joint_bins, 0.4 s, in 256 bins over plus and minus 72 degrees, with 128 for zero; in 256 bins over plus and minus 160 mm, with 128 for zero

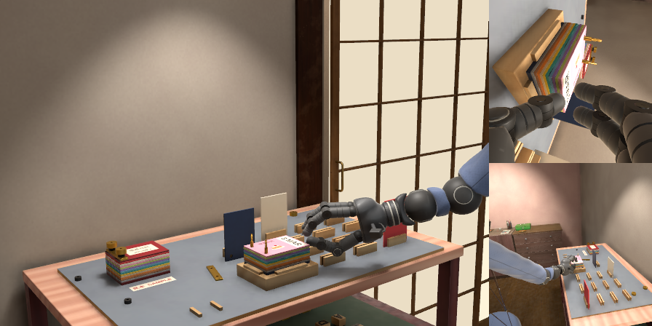R joints 68 122 -117 126 29 7 66, 458 -689 103, 96 12 -25, 24 14 96, 10, tips 0 -18 176, 15 14 178, -15 15 177. Torso joints 617. Base. Camera 377 673 552, 17 -97 -20, -99 -17 -2

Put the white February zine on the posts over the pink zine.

117 138 157 140 100 105 149 29 128 127 129 128 130 128 128 130 129 128 128 128 128
